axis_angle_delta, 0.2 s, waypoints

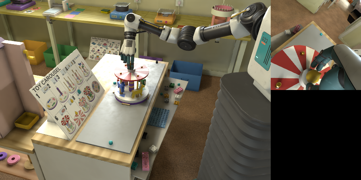R 469 -476 1007, 0 0 -100, 26 97 0, 34, tips 15 22 124, 23 71 126, 6 71 125, -10 40 66, -22 39 60. Base. Camera 601 655 1652, -11 -81 -58, -99 13 0

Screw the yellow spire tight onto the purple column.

position: 0.0 -0.1 0.0; rotation: -0.54 0.29 -0.79 0.4; gripper: 3.3; thumb: 0.0 0.2 0.0; index: 0.0 -0.3 0.0; middle: 0.0 -0.2 0.0; ring: 0.0 0.0 0.0; little: 0.0 0.0 0.0
base: 0.0 0.0 0.0
